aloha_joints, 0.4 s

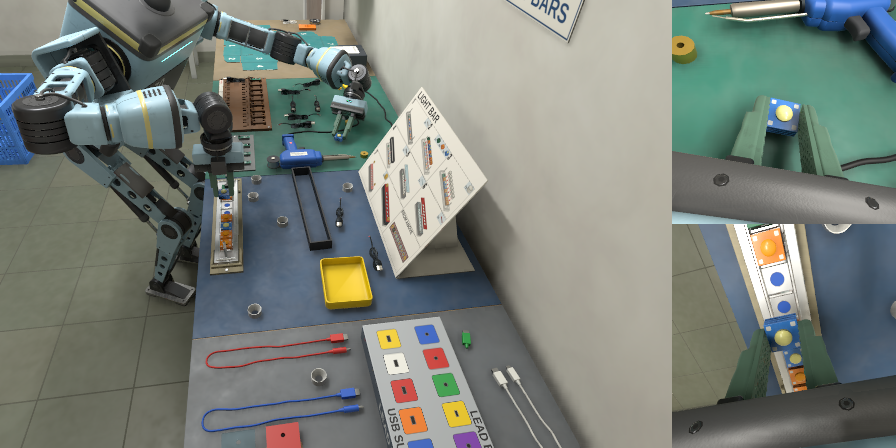R joints 143 67 -110 110 -84 86 -74, 480 -368 90, -1 0 -100, 91 42 -1, 25. L joints 102 24 -68 50 -58 74 -83, 653 99 25, -8 -83 -56, -100 9 0, 25. Torso joints 304. Base. Camera 949 -1157 770, -17 73 -66, 96 26 4
[1.775, 0.425, -1.184, 0.878, -1.004, 1.289, -1.448, 0.23, 2.489, 1.169, -1.914, 1.914, -1.459, 1.502, -1.284, 0.23, 0.304, 0.000, 0.000, 0.000]

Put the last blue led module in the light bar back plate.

[1.767, 0.416, -1.185, 0.861, -1.007, 1.288, -1.462, 0.18, 2.489, 1.169, -1.914, 1.914, -1.459, 1.502, -1.284, 0.19, 0.304, 0.000, 0.000, 0.000]
